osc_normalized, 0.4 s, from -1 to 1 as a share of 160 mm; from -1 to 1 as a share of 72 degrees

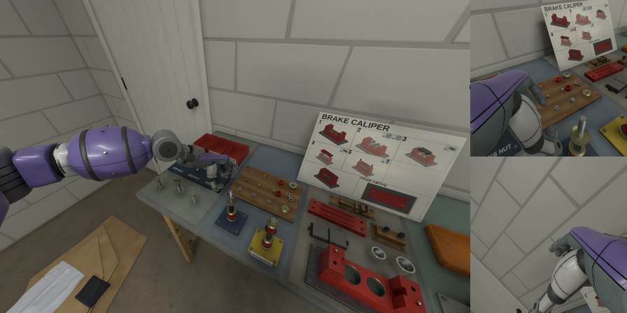R 458 -225 469, 37 92 -9, 91 -35 21, 96, tips 15 -12 123, 21 106 124, 4 106 125, -13 107 122. L 454 162 135, -15 -45 -88, -93 37 -3, 22, tips 17 -21 107, 17 -73 108, 6 -44 74, -10 -40 66. Base. Camera 140 29 523, 74 26 -63, 33 -94 0

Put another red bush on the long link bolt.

[0.000, 0.000, 0.000, 0.000, 0.000, 0.000, -1.00, 0.000, 0.000, 0.000, 0.000, 0.000, 0.000, 0.000, 0.000, 0.000, 0.000, 0.000, 0.000, 0.375, -0.331, -0.160, 0.068, -0.035, -0.121, 0.64, 0.000, -0.010, -0.003, 0.000, 0.017, -0.007, -0.004, 0.000, -0.008, -0.001, 0.000, -0.012, 0.000, 0.000, 0.000]
